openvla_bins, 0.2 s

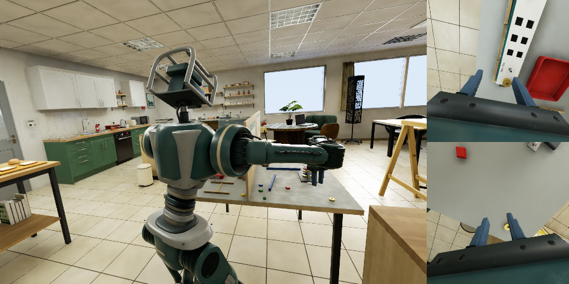R 528 205 957, 7 98 19, 90 -14 42, 38. L -139 151 1407, 7 98 19, 95 -1 -31, 64. Base. Camera 492, -7 -98 -19

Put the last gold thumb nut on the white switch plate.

150 138 104 128 128 128 89 128 128 128 128 128 128 149 128 128 128
